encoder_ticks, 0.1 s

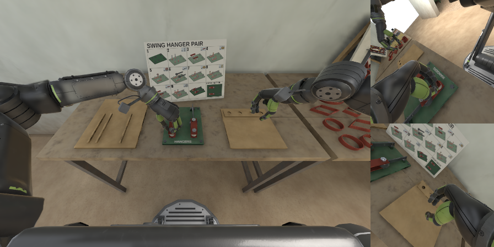R joints 122 77 -113 124 79 -63 36, 435 -287 120, 0 -1 -100, 97 25 -1, 24, tips 15 27 124, 24 66 125, 6 66 125, -10 40 66, -21 39 59. L joints 94 39 -98 99 126 -61 -59, 413 61 54, -1 -4 -100, 32 95 -4, 11, tips 16 -34 124, 23 -59 125, 6 -61 125, -10 -42 57, -22 -41 51. Torso joints 328. Base. Head 0 50. Camera 99 -1 462, 64 0 -77, 0 -100 0
3433,2921,768,3461,2951,1337,2461,24,15,27,124,24,66,125,6,66,125,-10,40,66,-21,39,59,3122,2496,934,3180,3478,1359,1375,11,16,-34,124,23,-59,125,6,-61,125,-10,-42,57,-22,-41,51,328,0,0,2048,2047,2616

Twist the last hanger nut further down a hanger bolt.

3429,2923,765,3463,2946,1341,2463,24,15,27,124,24,66,125,7,67,125,-10,41,66,-22,39,59,3087,2407,974,3052,3525,1163,1126,0,14,-39,122,23,-58,124,6,-57,123,-10,-44,56,-21,-41,51,331,0,0,2048,2047,2616
